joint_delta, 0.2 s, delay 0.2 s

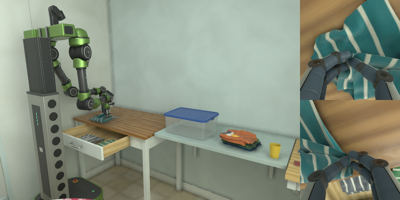R joints -19 -4 101 36 -69 117, 455 -23 843, 9 6 -99, -24 -97 -8, 0, tips 0 -9 146, 12 6 147, -12 6 148. L joints -3 20 70 35 -106 66, 557 136 830, 4 2 -100, -52 -85 -4, 0, tips 0 5 142, 12 -7 144, -12 -6 145. Torso joints 694. Base. Camera -866 -1597 1400, 77 61 -20, 62 -79 -2

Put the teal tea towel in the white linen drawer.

R514564448513451429500t500529482i500477487m500477487 L529480540516541568500t500483490i500515493m500515493 B500500500
